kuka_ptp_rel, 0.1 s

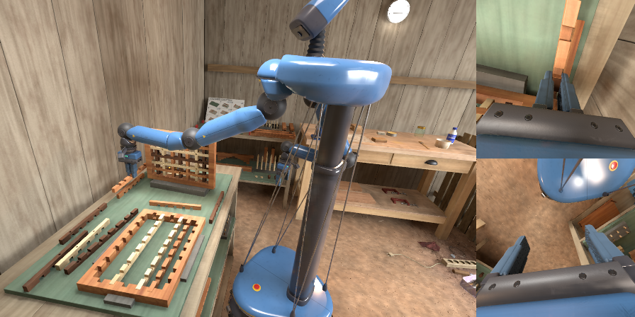R joints -9 -42 137 0 -95 8, 185 -200 800, 0 0 -100, 0 100 0, 94. L joints 27 56 41 0 -96 -87, 651 505 926, 0 0 -100, 87 50 0, 13. Torso joints 660. Base. Camera -377 1008 1472, 56 -74 -38, -78 -62 6

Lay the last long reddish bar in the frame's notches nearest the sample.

R: PTP_REL {A1 0.03, A2 -0.06, A3 0.03, A4 0.00, A5 0.04, A6 -0.03}
L: PTP_REL {A1 0.00, A2 -0.11, A3 0.26, A4 0.00, A5 -0.14, A6 0.00}
L: GRIP(0.2)
